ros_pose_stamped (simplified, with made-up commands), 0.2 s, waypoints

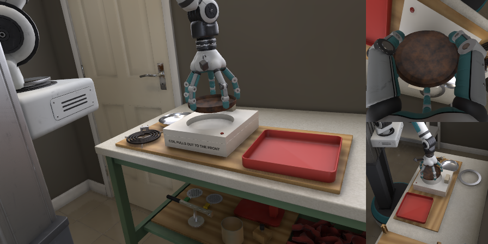R 436 -310 1013, 0 0 -100, 71 70 0, 144, tips 0 -80 148, 74 -24 147, 47 63 147, -48 66 147, -78 -26 147. Base. Camera -338 -517 1211, 88 35 -31, 33 -94 -12
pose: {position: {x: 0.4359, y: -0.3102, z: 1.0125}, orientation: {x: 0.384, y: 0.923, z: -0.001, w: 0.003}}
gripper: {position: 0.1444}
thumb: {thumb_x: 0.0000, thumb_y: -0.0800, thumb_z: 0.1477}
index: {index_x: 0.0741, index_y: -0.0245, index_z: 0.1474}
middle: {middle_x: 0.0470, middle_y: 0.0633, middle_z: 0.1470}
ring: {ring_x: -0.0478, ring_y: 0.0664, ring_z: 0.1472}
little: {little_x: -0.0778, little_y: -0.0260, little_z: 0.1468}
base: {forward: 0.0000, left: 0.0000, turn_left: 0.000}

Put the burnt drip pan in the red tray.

pose: {position: {x: 0.4166, y: -0.3573, z: 1.0115}, orientation: {x: 0.377, y: 0.926, z: -0.001, w: 0.002}}
gripper: {position: 0.1294}
thumb: {thumb_x: 0.0000, thumb_y: -0.0664, thumb_z: 0.1497}
index: {index_x: 0.0541, index_y: -0.0168, index_z: 0.1499}
middle: {middle_x: 0.0321, middle_y: 0.0461, middle_z: 0.1489}
ring: {ring_x: -0.0331, ring_y: 0.0454, ring_z: 0.1506}
little: {little_x: -0.0527, little_y: -0.0167, little_z: 0.1502}
base: {forward: 0.0000, left: 0.0001, turn_left: 0.000}
